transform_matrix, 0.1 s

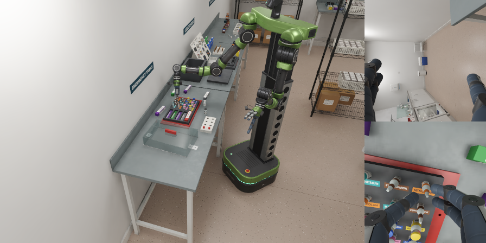R 604 -450 89, -2 -5 -100, -46 -88 5, 18, tips 0 -18 145, 12 17 147, -12 17 147. L 528 430 318, 86 40 -33, -31 -11 -94, 126, tips 0 75 145, 12 -74 147, -12 -74 147. Base. Camera 1481 1421 1364, -35 -71 -61, -89 45 -2
right matrix: 0.885 -0.465 -0.020 0.604 -0.465 -0.884 -0.047 -0.450 0.004 0.051 -0.999 0.089; gripper: 0.018; thumb: 0.000 -0.018 0.145; index: 0.012 0.017 0.147; middle: -0.012 0.017 0.147
left matrix: 0.411 -0.308 0.858 0.528 -0.911 -0.110 0.397 0.430 -0.028 -0.945 -0.326 0.318; gripper: 0.126; thumb: 0.000 0.075 0.145; index: 0.012 -0.074 0.147; middle: -0.012 -0.074 0.147
base: 0.000 0.000 0.000

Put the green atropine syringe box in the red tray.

right matrix: 0.885 -0.464 -0.022 0.604 -0.465 -0.884 -0.046 -0.449 0.002 0.051 -0.999 0.110; gripper: 0.019; middle: -0.012 0.018 0.146
left matrix: 0.411 -0.308 0.858 0.529 -0.911 -0.111 0.397 0.430 -0.027 -0.945 -0.327 0.318
